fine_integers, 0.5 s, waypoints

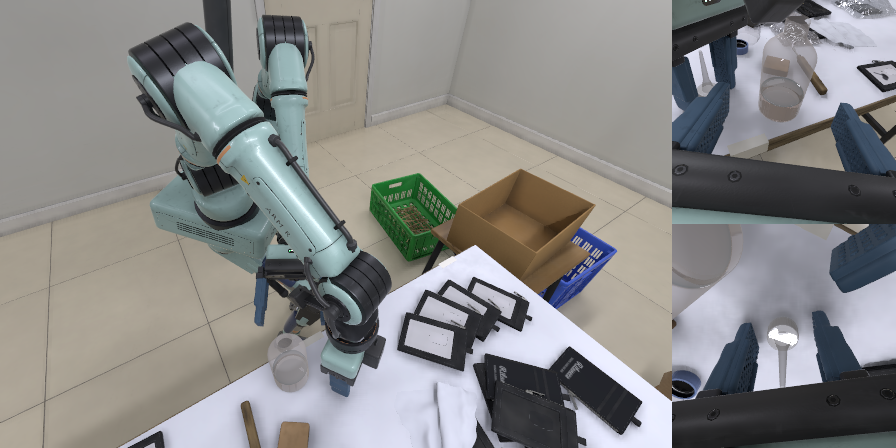R 275 -458 17, 0 0 -100, 20 98 0, 51. L 170 -417 68, 23 -93 -29, -97 -24 0, 94. Camera 302 -672 535, -16 71 -68, 97 23 0
27461,-45801,1656,-3107,-31240,-52,5082,17030,-41678,6776,16286,-12741,12069,9400

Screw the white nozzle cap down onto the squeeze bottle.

27441,-45798,3349,-2954,-31247,-57,0,17024,-41669,6795,16282,-12745,12073,9400
